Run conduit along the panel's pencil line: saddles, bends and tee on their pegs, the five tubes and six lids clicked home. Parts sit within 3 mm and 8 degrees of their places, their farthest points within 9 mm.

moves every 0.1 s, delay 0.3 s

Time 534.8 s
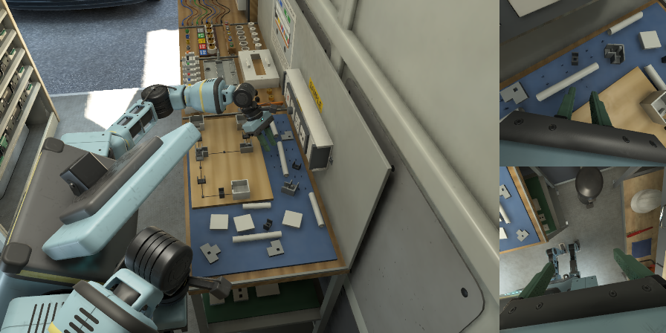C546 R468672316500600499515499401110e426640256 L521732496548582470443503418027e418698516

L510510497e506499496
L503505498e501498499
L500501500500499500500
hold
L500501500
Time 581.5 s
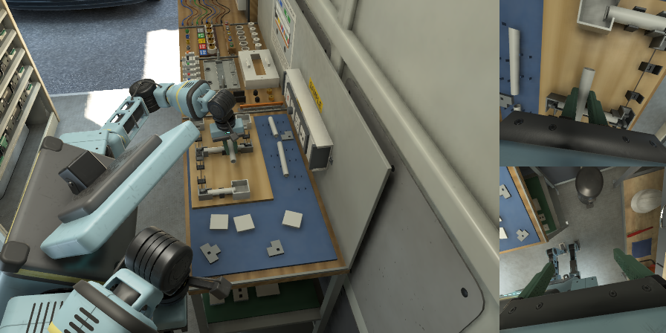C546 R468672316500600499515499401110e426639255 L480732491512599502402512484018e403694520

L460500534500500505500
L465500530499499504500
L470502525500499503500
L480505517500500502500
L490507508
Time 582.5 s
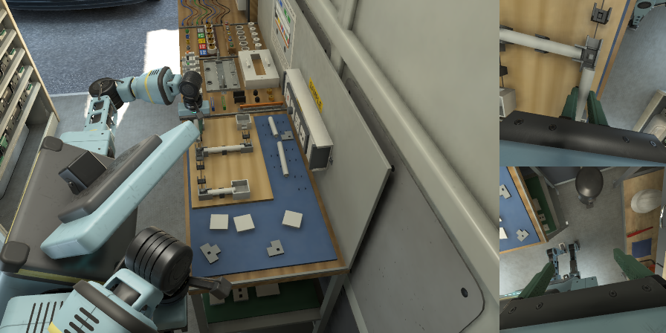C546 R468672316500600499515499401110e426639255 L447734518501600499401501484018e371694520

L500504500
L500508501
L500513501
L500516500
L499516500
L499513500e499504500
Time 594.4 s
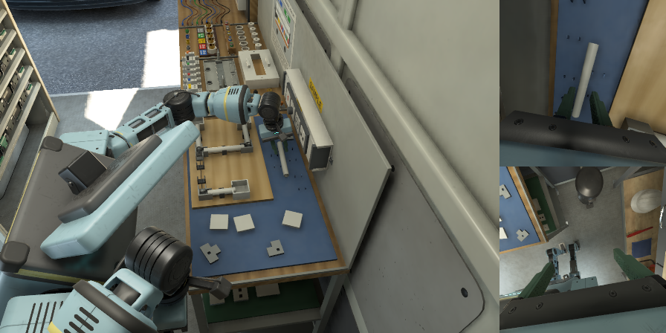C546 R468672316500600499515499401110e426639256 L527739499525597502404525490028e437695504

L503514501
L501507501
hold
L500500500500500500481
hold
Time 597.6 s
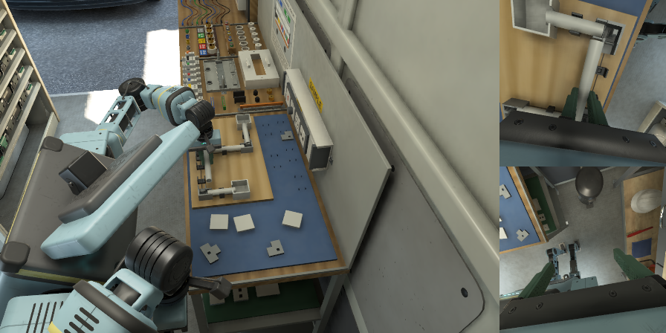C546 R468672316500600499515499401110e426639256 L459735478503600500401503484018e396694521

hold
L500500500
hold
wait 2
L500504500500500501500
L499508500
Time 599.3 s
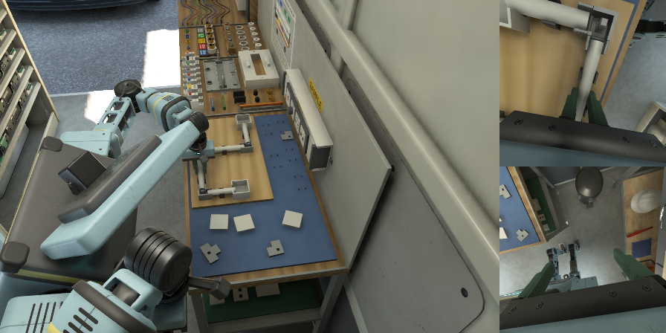C546 R468672316500600499515499401110e426639256 L454745476501600500401501484018e391696521

hold
L500508500500500501500
L500502500500500500510
L500501500500500500506
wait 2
L500498500e501495501
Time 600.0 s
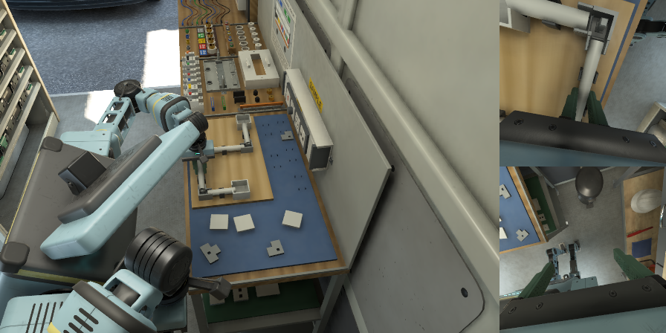C546 R468672316500600499515499401110e426639256 L454745476502600500401502484024e391696521

L500491500
L501484497
L503481484500497500500
L506481470500495500532
L509488458500493500500
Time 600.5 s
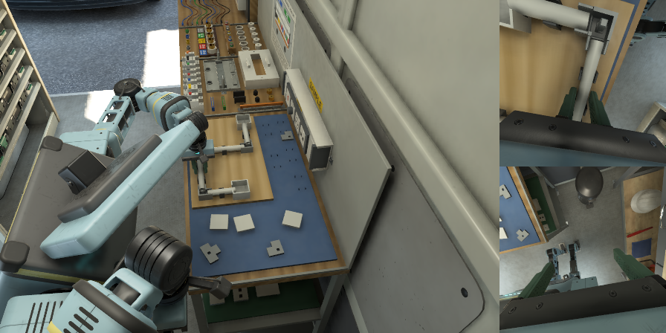C546 R468672316500600499515499401110e426639255 L454743476502600500401502484024e391695521

L510496453500492500500
L510500451499492501500e551493484
L510500450499492501500
L510500451499492500500
L509501450499492500500
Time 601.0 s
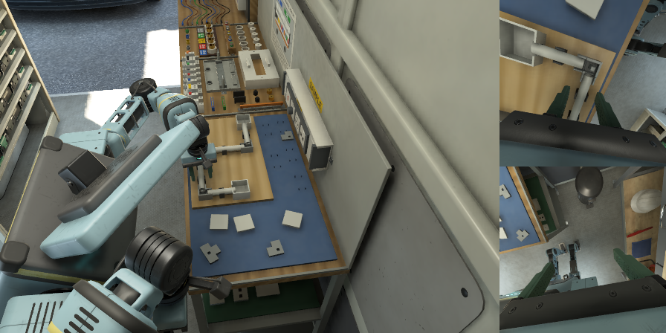C546 R468672316500600499515499401110e426639255 L458736459502600501403502474054e409693518

L510500450500492500500e548494468
L510500450500492500500e545491464
L510500451499492500500
L509500451499492500500
L509501452499492500500
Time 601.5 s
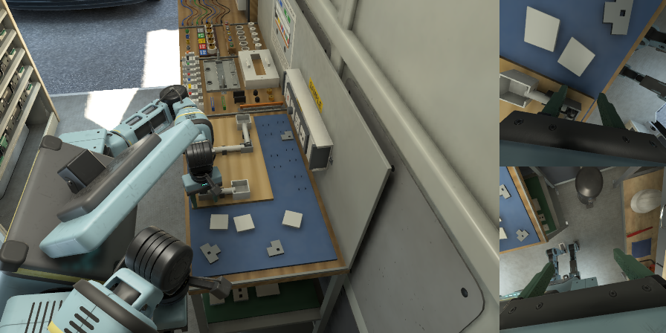C546 R468672316500600499515499401110e426639255 L463736432501600500408501460056e438690504

L509502454500493500500
L508510463500495500500
L505517474499496500500e513506476
L502517488e505505491
L501513497e501504499
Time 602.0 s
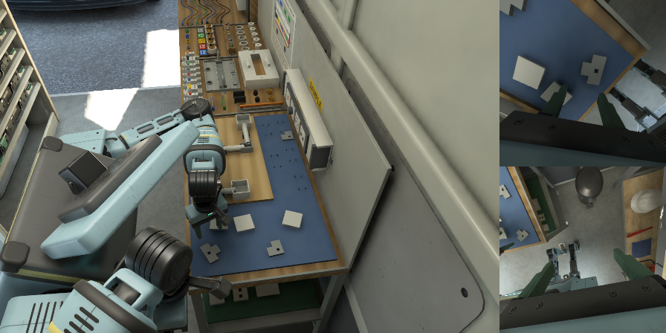C546 R468672316500600499515499401110e426639256 L469737405500600500415500447056e458688481

L500507501e500505500
hold
hold
hold
hold
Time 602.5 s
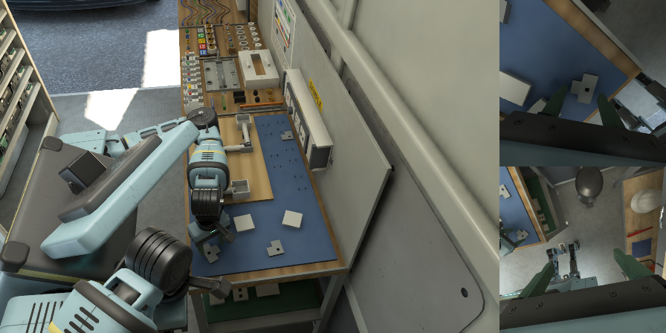C546 R468672316500600499515499401110e426639256 L470744398500600500417500444056e461691475

L500504500
L500509500
L500513500
L500514500
L500511500
L500507500
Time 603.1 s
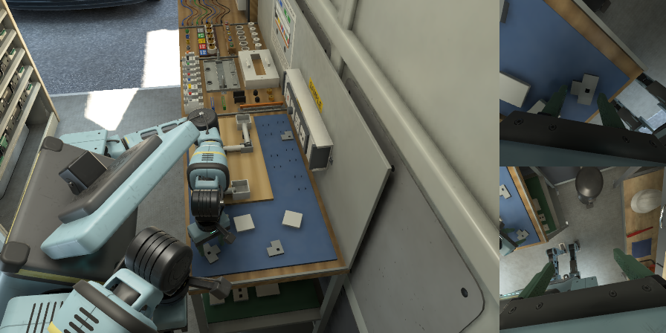C546 R468672316500600499515499401110e426639256 L470746398500600500417500444056e461692475

hold
hold
L499500500500500500480
hold
L500500500
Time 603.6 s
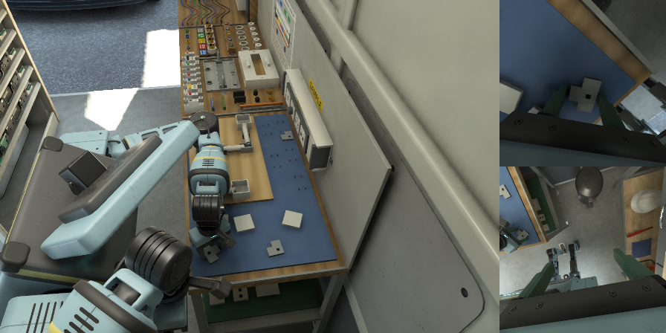C546 R468672316500600499515499401110e426639256 L471750398500600499417500444056e461695475

hold
hold
hold
L500491500
L500481502
L499472511500501500500
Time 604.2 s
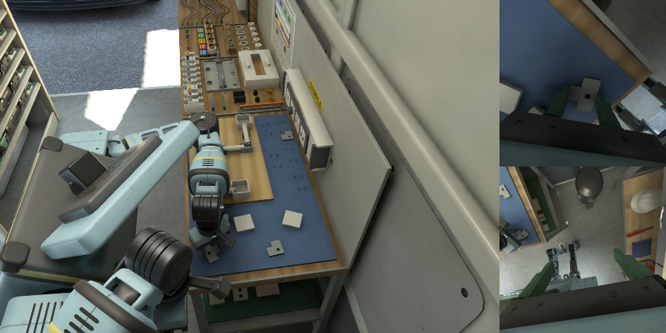C546 R468672316500600499515499401110e426639256 L470750398500600499417500444047e461695475

L497468522500503500500
L494474535500504500500e480485531
L493483545500505500500e472490540
L492491550501506500500
L491496551501506500500
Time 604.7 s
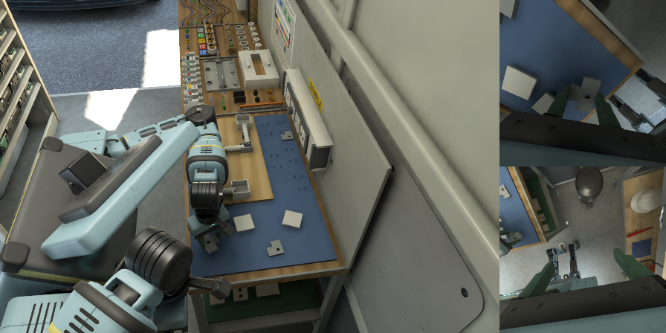C546 R468672316500600499515499401110e426639256 L470739403500600499416500445047e459690480

L491498550500506500500
L492499551500506500500
L492501551501506500500
L492501551501506500500e453503527
L492500551501506500500e450502525
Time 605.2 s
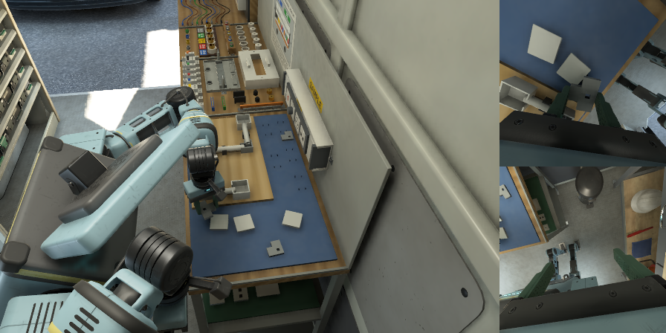C546 R468672316500600499515499401110e426639255 L465734430501600499411500455047e439689503

L492500550500506500500e450503520
L492500550500506500500
L492500551501507500500
L492500551501507500500
L491500551501506500500
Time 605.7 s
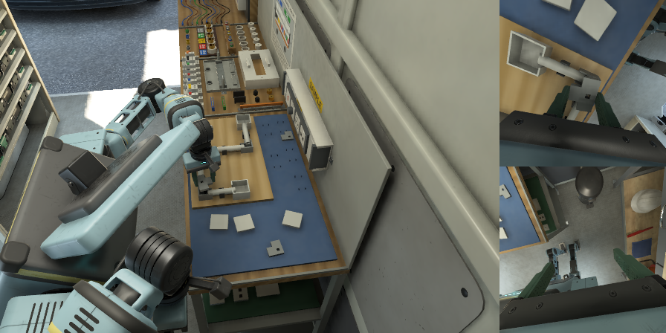C546 R468672316500600499515499401110e426639255 L460734458501600499406501465047e412692517

L492500550501506500500
L492500549500506500500
L493501544500505500500
L494503536501504500500
L496505523501503500500
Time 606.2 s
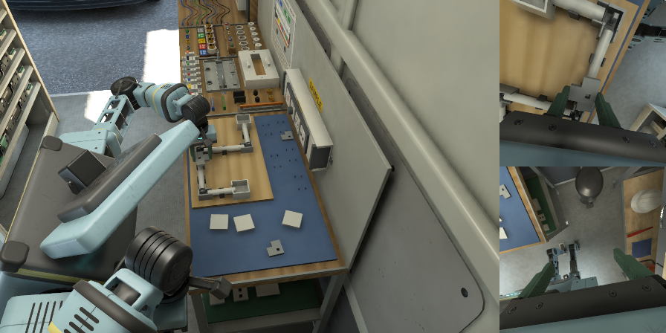C546 R468672316500600499515499401110e426639255 L455734486501600500403501477047e387694521

L498507511
L500505504
hold
hold
hold
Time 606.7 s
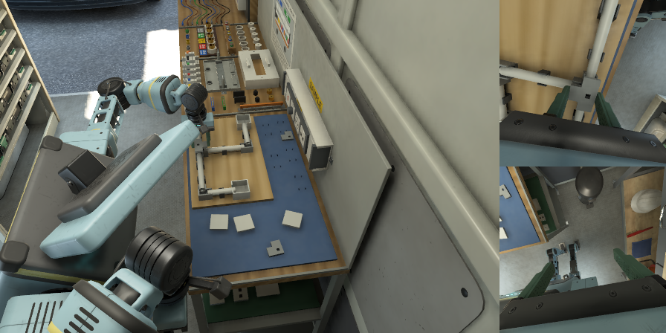C546 R468672316500600499515499401110e426639255 L452736502501600499401501483047e378694521

hold
L500503500500501501500
L500505500
L500507500
L500508499
L500508499
L500509500
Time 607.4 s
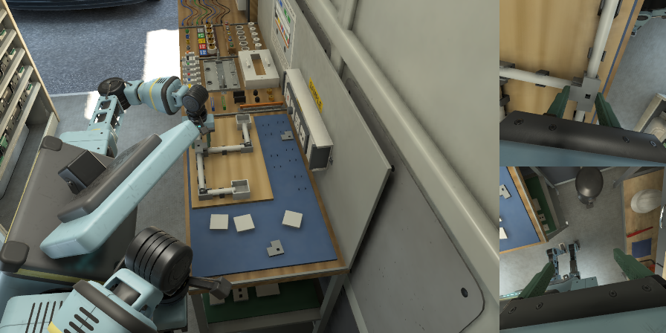C546 R468672316500600499515499401110e426639255 L452738502500600500401500484047e378694521

L500512500
L500515500
L500515500
hold
hold
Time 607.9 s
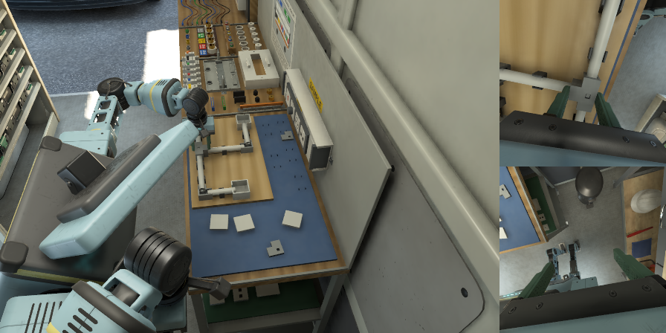C546 R468672316500600499515499401110e426639255 L452740502501600500401501484047e378694521

L500508500
L500502500500500500510
L500501500500500500506
L500498500
L500490499
L503484497500499500514
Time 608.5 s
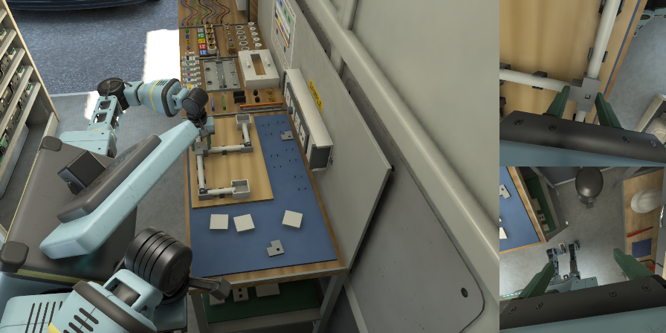C546 R468672316500600499515499401110e426639255 L452741502501600500401501484055e377694521

L514488488500495500500
L526495477500490500500
L535499468500486500500
Re500501500 L539499465500484500500e551497496
L540500463500484500500e553494492
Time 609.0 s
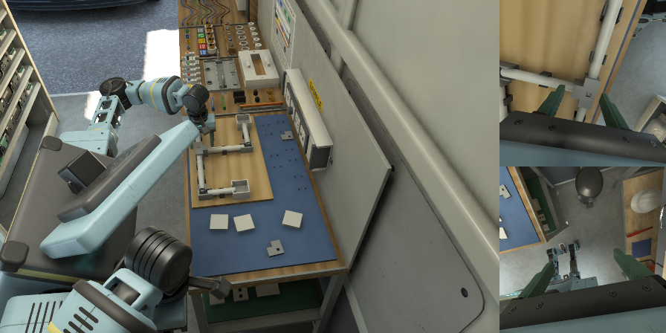C546 R468672316500600499515499401110e426639255 L455736500501600500402501481067e381694521

L540499463500484499500
L540500463500484500500
L540500463500483500500
L539501463500483499500
L539501464499484499500
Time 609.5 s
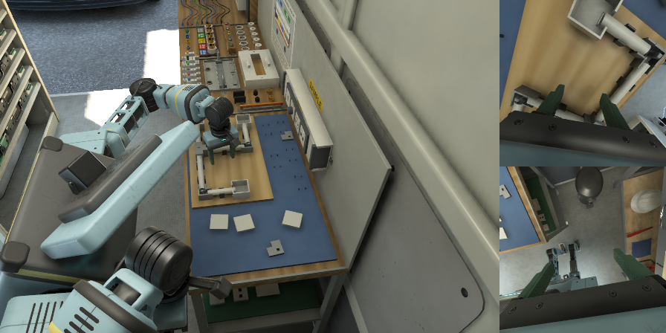C546 R468672316500600499515499401110e426639256 L476735481501600500411500454067e409693518

L539500464499484500500e544495471
L540500463500484500500e543494467
L540500463500484499500e540497465
L540500463500484499500e536498463
L540500464500484499500e536497458
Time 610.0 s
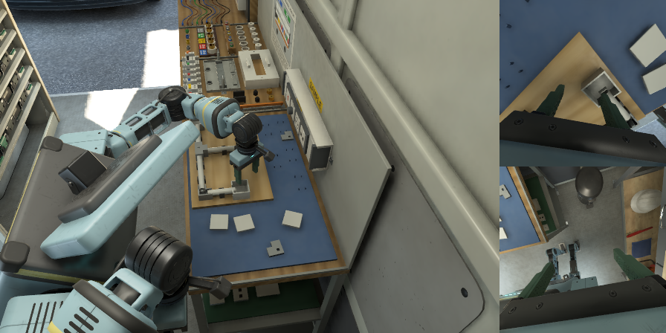C546 R468672316500600499515499401110e426639256 L498735461500600499431499428067e436692505

L540499464500484499500e533498455
L539501464500484500500e529498452
L537501466500485499500
L529506474500489499500
L519512483500493499500
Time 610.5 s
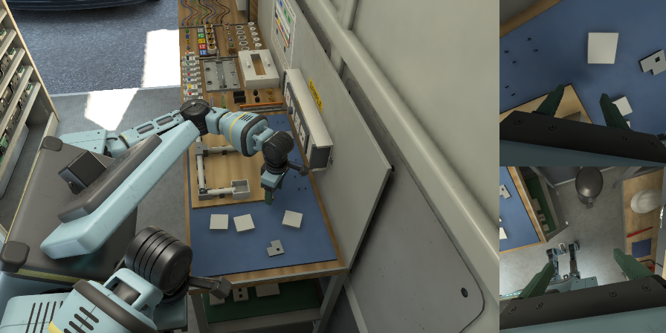C546 R468672316500600499515499401110e426639256 L520735441500600499456499410067e456691483

L509515493500496499500
L503513499
L500508501
hold
hold
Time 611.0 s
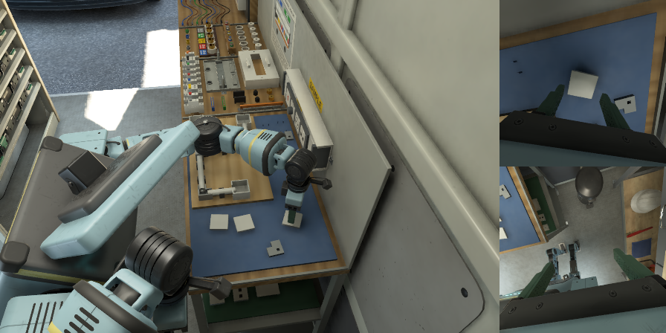C546 R468672316500600499515499401110e426639256 L534740428500600499474499404067e466692465

hold
hold
L500504500
L500509500
L500513500
L500514500
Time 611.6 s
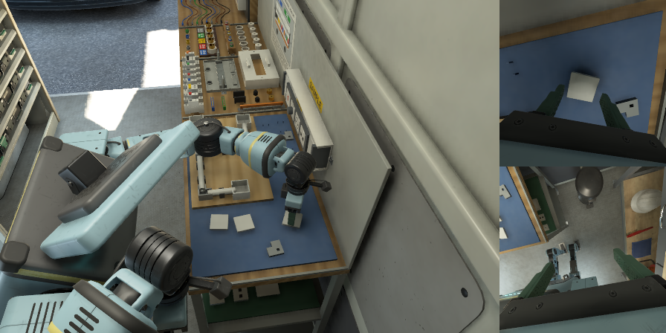C546 R468672316500600499515499401110e426639255 L534742429501600499474499404067e466693465

L500512500
L500507500
L500503500
hold
L500500500500500500480
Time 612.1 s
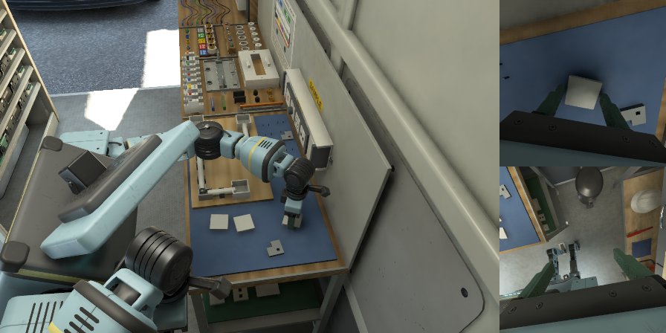C546 R468672316500600499515499401110e426639255 L534748429500600499474499404067e466696465

hold
hold
hold
hold
hold
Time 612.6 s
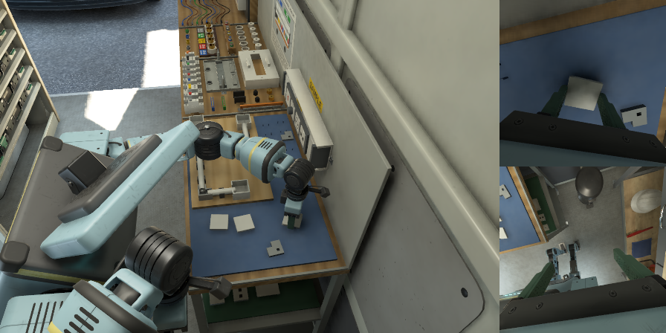C546 R468672316500600499515499401110e426639255 L534748429500600499474499404057e466697465

L500491500
L500480502
L496470512500499500500e495482511
L491466525500497500500
L487472538500496500500
L484483547500495501500
L483492551500495501500
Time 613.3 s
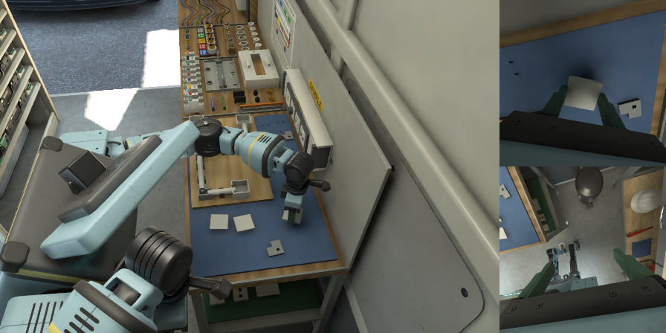C546 R468672316500600499515499401110e426639255 L533741431501600499474499403057e465692467

L482497550500495500500e477497537
L481499551500495500500
L482499551500495501500
L482501552500494501500
L482501551500494500500
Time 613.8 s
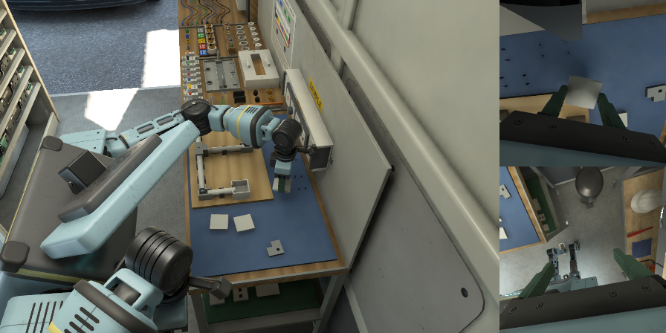C546 R468672316500600499515499401110e426639255 L524732455501600499483499401057e454689487

L482500552500495500500
L482500551500495500500e475498521
L482500551501494500500
L482499552501495500500
L482500551500495500500
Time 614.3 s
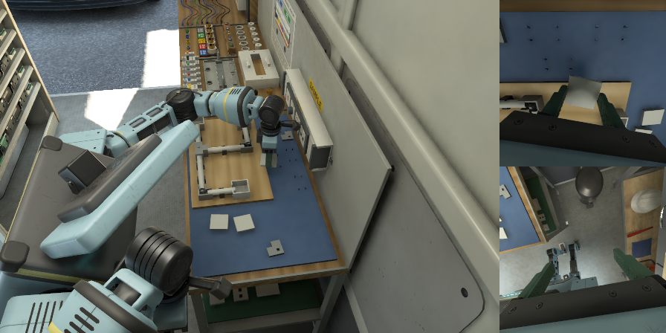C546 R468672316500600499515499401110e426639255 L514732484501600499493499400057e440690502

L482500551500494500500
L482500552500494501500
L482500552500495501500
L482500551501495500500e487498506
L482500551501495500500e490497504
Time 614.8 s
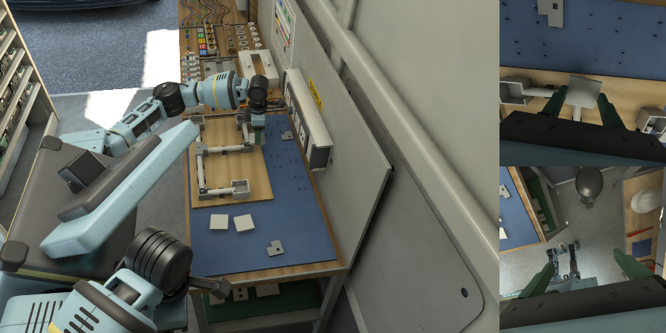C546 R468672316500600499515499401110e426639255 L504732512501600499504499400057e427691511

L484500545501495500500e495497502
L486502538501496500500
L491504525500498500500
L496507513500499500500
L499505504
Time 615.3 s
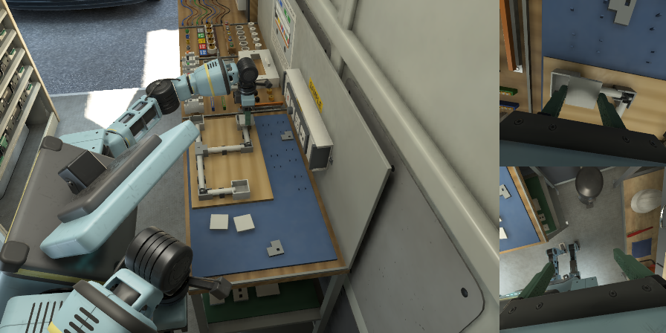C546 R468672316500600499515499401110e426639255 L494732540501600499514499401057e422690513

L500502501
hold
hold
hold
L500501499
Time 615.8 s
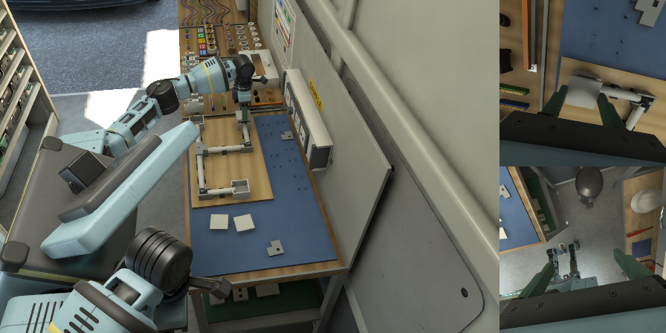C546 R468672316500600499515499401110e426639255 L491734547501600499516499401057e422691513

L500502499
L500505499
L500508500
L500510500
L500511500
L500515500
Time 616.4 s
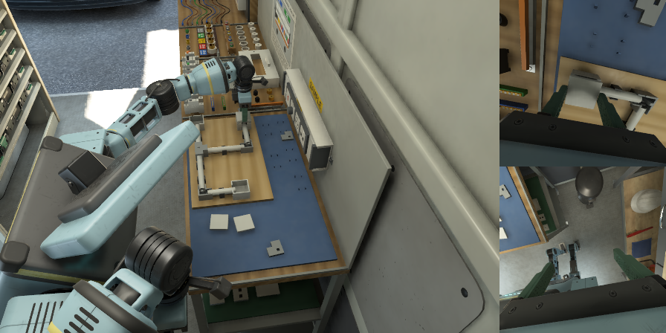C546 R468672316500600499515499401110e426639255 L491736547501600499516499401057e422691513

L500520500
hold
L500517500499500501500
hold
hold
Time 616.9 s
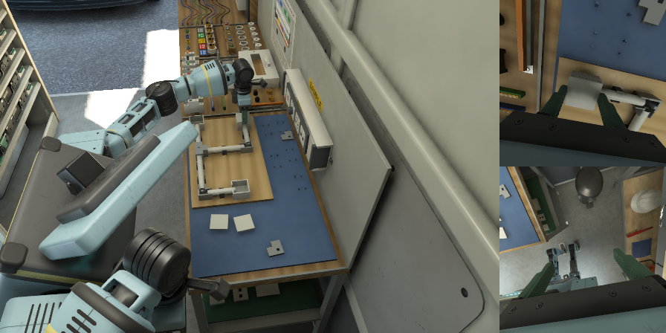C546 R468672315500600499515499401110e426639255 L491738547502600500516500401057e421693514

L500509500499500501500
L500502500500500500510
L501501500500500500506
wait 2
L499498500
L500492500
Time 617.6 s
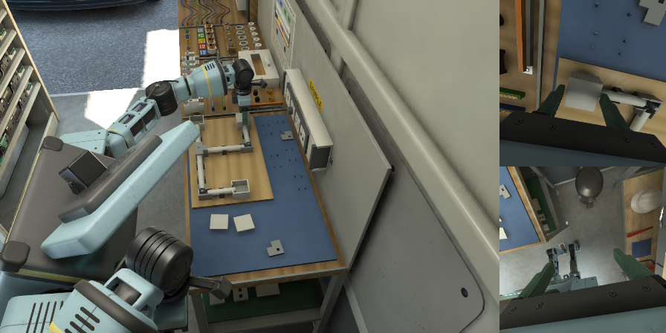C546 R468672316500600499515499401110e426639255 L491739547502600500516500401063e420693514

L502485499500500499494
L510487496501500495500
L520493492501500490500
L528498489502500486500
L533500487502500483500e494501504
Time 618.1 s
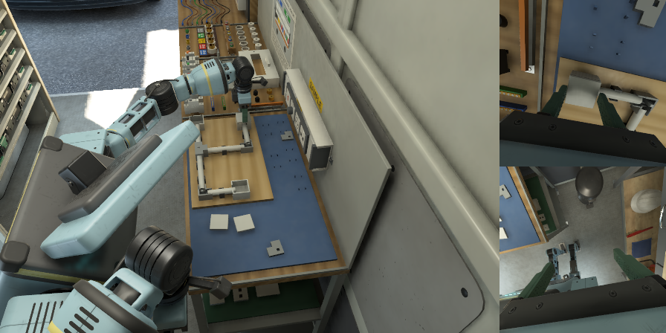C546 R468672316500600499515499401110e426639256 L492735546503600500516500401057e421692514

L536499486502500482500
L536498485502500482500
L536498485503500482500
L534499487503500482500
L536500486502501482500
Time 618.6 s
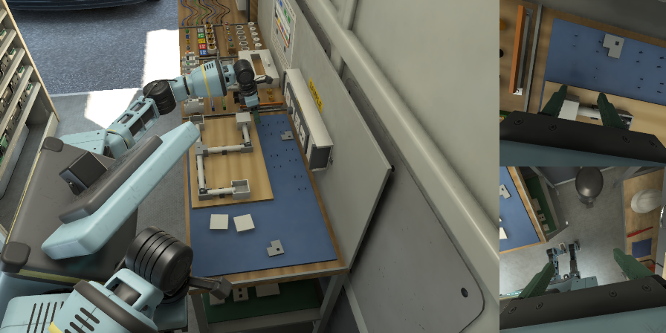C546 R468672316500600499515499401110e426639256 L507733541528596504516499401057e419692515

L536503487502501483500
L531513492501500489500
L524521499501500495500
L517519502
L510512502
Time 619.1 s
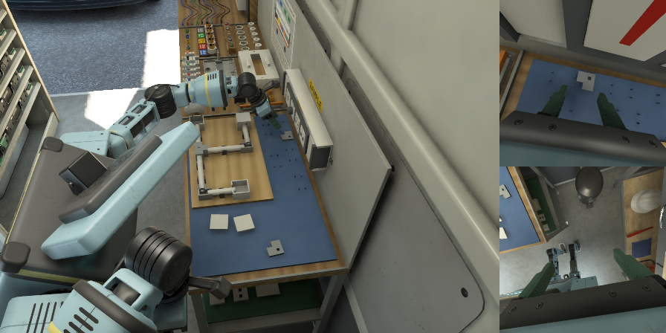C546 R468672316500600499515499401110e426639256 L527733533558581508515499401057e419697515

hold
L500501500
hold
hold
hold
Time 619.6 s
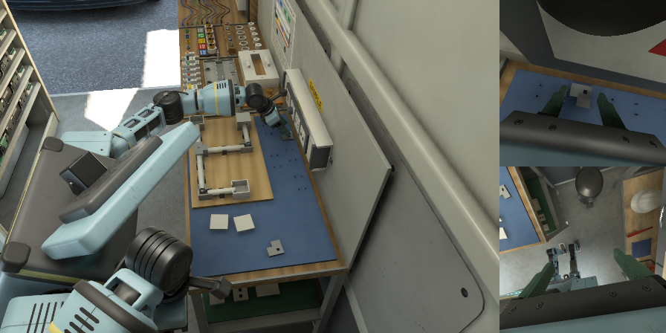C546 R468672316500600499515499401110e426639256 L535740533562578509515499401057e426700512

L503504501
L506508501
L510514501
L513518502e516505489
L512515502e515503490
L508510501
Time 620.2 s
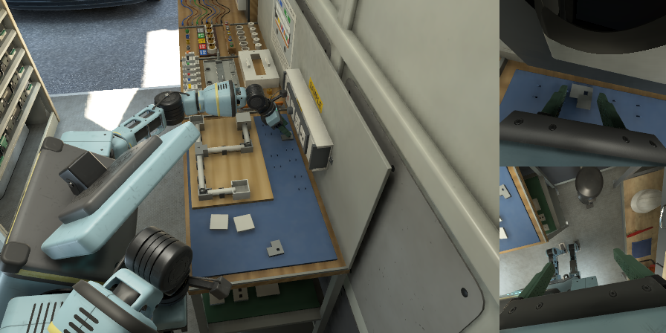C546 R468672316500600499515499401110e426639256 L536742534562578509515499401057e427701511

hold
L501500500
hold
L500500500500500500480
hold
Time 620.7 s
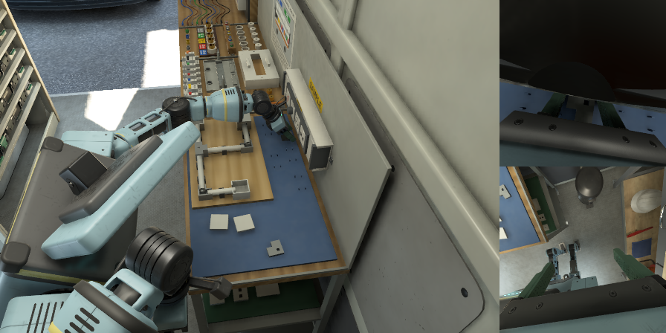C546 R468672316500600499515499401110e426639256 L541749534562578509516499401057e433703507

hold
hold
hold
hold
L496494499
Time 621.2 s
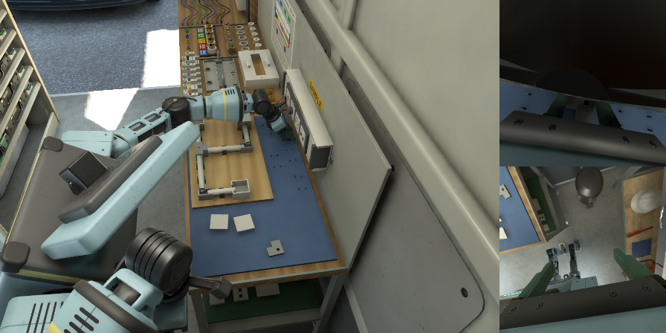C546 R468672316500600499515499401110e426639256 L541748534562578509516499401047e433703507

L490486498
L481476498
L473470496
L466471495
L462475493
L459485486
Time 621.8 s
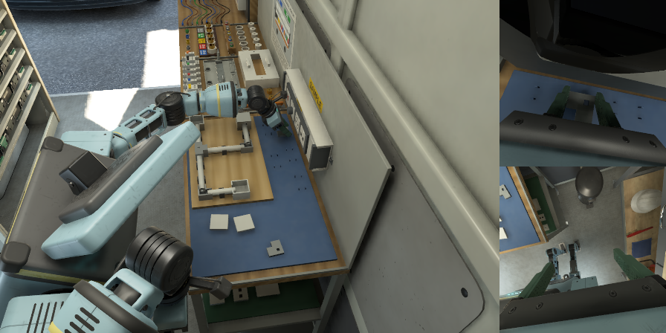C546 R468672316500600499515499401110e426639256 L535741534562578509516499401046e427701511

L458495478
L460500472e460494510
L464501469
L470502470
L476504476499500501500
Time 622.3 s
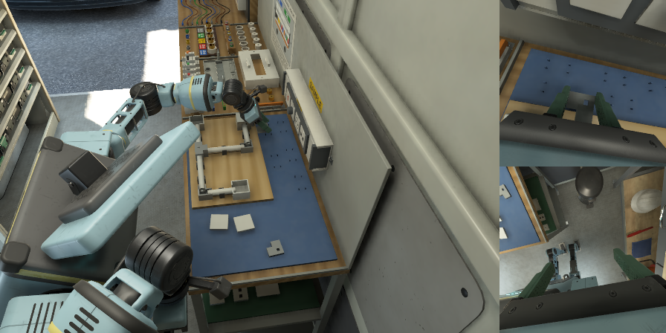C546 R468672316500600499515499401110e426639256 L513732525562578510516500401046e405697519

L485506485
L492507492
L497505497500500500500
hold
L500501500
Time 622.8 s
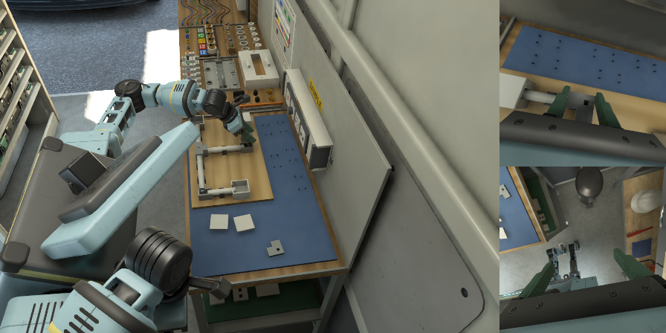C546 R468672316500600499515499401110e426639256 L501734513561579509516499401046e391696521

hold
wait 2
L500503500
L500506500
L500509500
L500509500
